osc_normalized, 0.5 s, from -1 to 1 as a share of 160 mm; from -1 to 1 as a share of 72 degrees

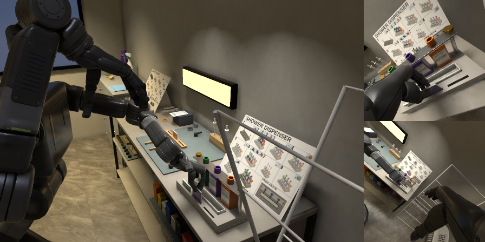R 322 -344 548, 0 0 -100, 89 45 0, 96, tips 15 -12 123, 21 106 124, 4 106 125, -13 107 122, -28 104 102. L 554 -36 93, 3 -1 -100, -90 -43 -2, 0, tips 15 -39 125, 24 -53 126, 6 -55 125, -10 -43 56, -22 -41 51. Base. Camera 410 -915 736, 10 92 -37, 99 -11 -2

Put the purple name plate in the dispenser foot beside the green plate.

[0.000, 0.000, 0.000, 0.000, 0.000, 0.000, -1.00, 0.000, 0.000, 0.000, 0.000, 0.000, 0.000, 0.000, 0.000, 0.000, 0.000, 0.000, 0.000, 0.000, 0.000, 0.000, -0.001, -0.001, -0.020, 0.000, 0.000, 0.000, 1.00, 0.000, 0.000, 0.000, 0.000, 0.000, 0.000, 0.000, 0.000, 0.000, 0.000, 0.000, 0.000, 0.000, 0.000, 0.000, 0.000, 0.000, 0.000]
